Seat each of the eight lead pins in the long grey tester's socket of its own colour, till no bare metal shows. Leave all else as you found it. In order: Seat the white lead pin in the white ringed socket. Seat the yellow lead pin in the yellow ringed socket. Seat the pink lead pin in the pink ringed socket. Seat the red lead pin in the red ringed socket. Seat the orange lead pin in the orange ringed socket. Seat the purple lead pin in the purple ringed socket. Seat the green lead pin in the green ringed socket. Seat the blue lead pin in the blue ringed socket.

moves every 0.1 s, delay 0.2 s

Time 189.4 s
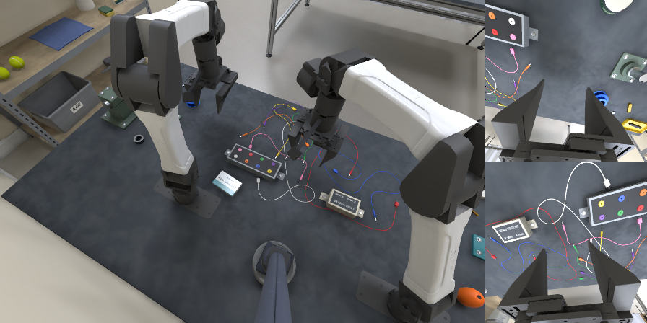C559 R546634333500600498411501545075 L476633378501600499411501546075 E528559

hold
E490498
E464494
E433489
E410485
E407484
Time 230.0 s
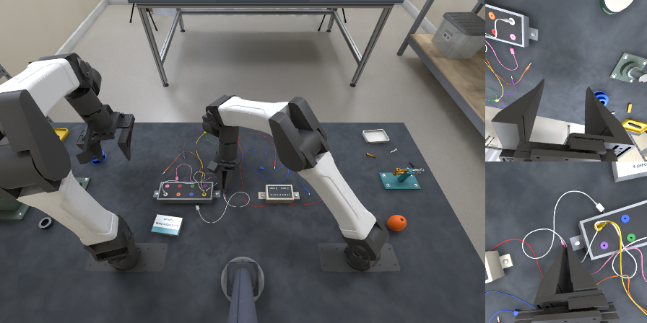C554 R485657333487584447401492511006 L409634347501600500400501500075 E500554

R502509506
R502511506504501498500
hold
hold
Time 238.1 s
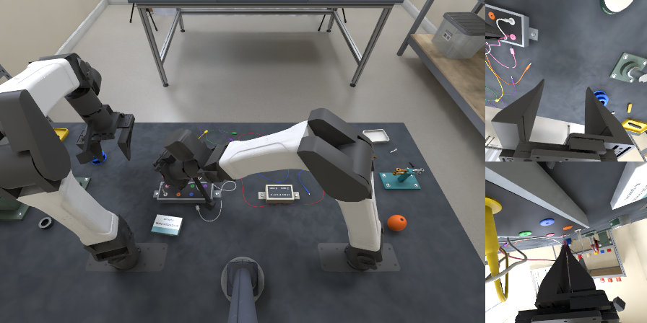C554 R442645336419553523469494405003 L409634347501600500400501500075 E500554

R525549490499498486500
R534568488497499481500
R541579485494499476500
R547588483492500472500
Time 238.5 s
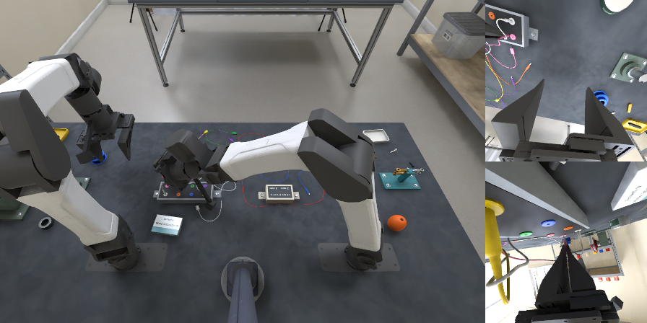C554 R442645336418552523471496404003 L409634347501600500400501500075 E500554

R548590483491500471500
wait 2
R521533494494500485500
R501484503495501496500
R503464502489503494500
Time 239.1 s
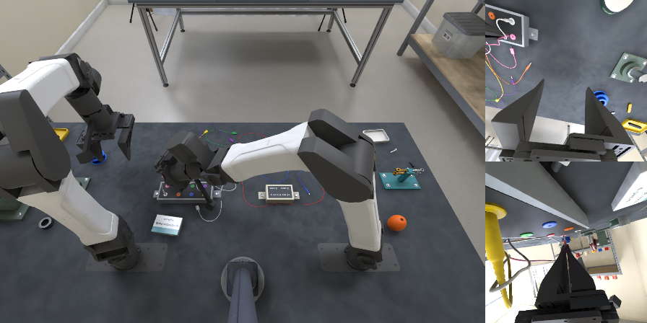C554 R443646336417551523471496404003 L409634347501600500400501500075 E500554

R511456502483506490500
R525466502476511484500
R537481501471515480500
R545493498467518476500
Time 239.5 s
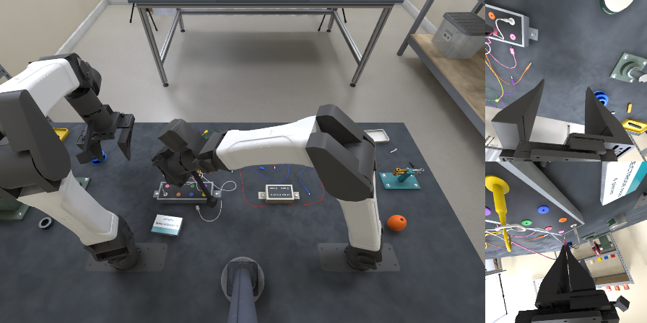C554 R447639336427567517464484408003 L409634347501600500400501500075 E500554

R548501495465520474500
R549505493463522472500
R550506492463523472500
R550502493464525473500
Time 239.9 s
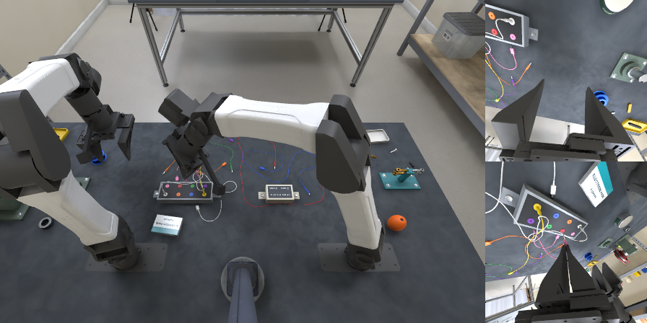C554 R463637334452587500439466429003 L409634347501600500400501500075 E500554

R550498494465528475500
R552497493467530477500
R551503492469531478500
R542530493470527478500
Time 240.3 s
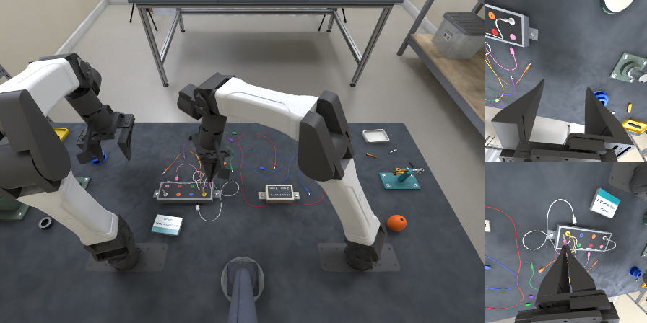C554 R480636332475593473412467467003 L409634347501600500400501500075 E500554

R531553494473521478500
R516557497479514482500
R508550498484509486500
R504535498490506491500
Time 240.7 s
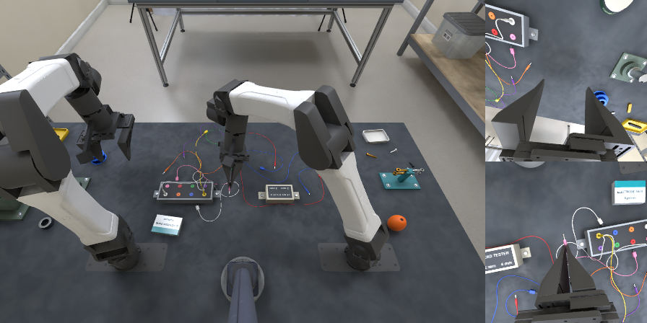C554 R491649331487586451401484498003 L409634347501600500400501500075 E500554

R502523498493504494514
hold
R500508500
hold
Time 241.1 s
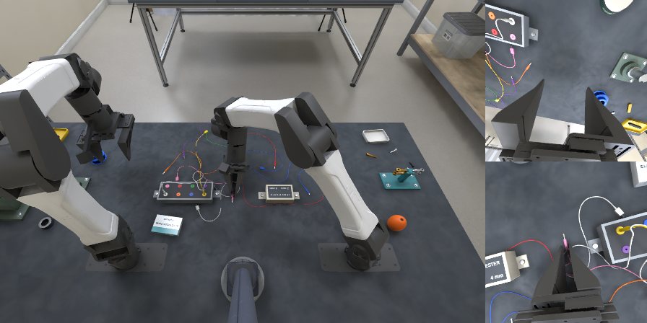C554 R492657330492583445400492504017 L409634347501600500400501500075 E500554

hold
hold
hold
hold
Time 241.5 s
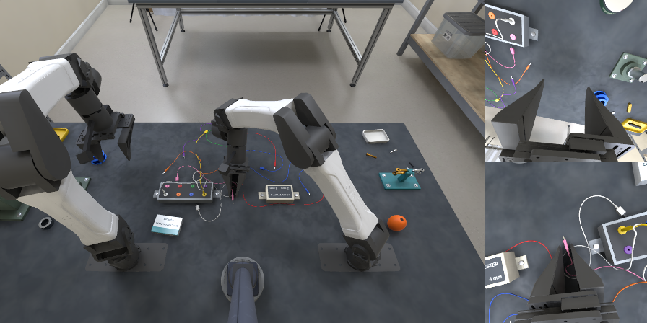C554 R492657330492583444400493504017 L409634347501600500400501500075 E500554

hold
hold
hold
hold
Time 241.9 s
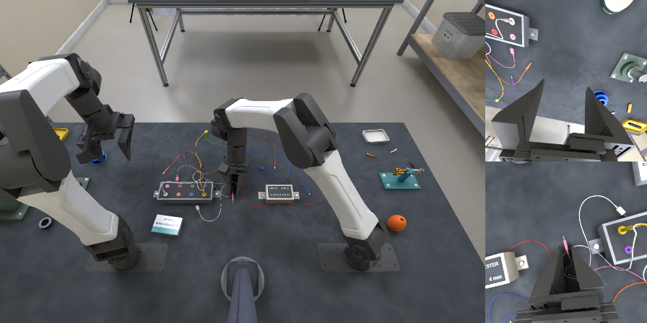C554 R492657330492583445400493504017 L409634347501600500400501500075 E500554

hold
hold
hold
hold
